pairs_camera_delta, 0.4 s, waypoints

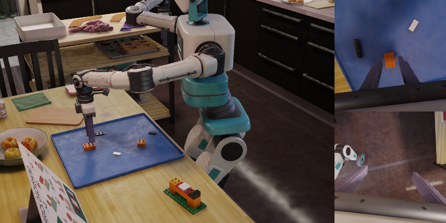R -18 -417 2335, 2 89 46, -9 -46 88, 128. L -320 104 1672, 3 89 46, 34 42 -84, 45. Base. Camera 1682, -2 -89 -46

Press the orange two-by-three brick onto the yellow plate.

R: position x=+0 y=+0 z=+0 | L: position x=-3 y=+10 z=+7 rotation rx=+0.0 ry=-0.5 rz=+0.6 | base forward=+0 left=+0 turn_left=+0.0
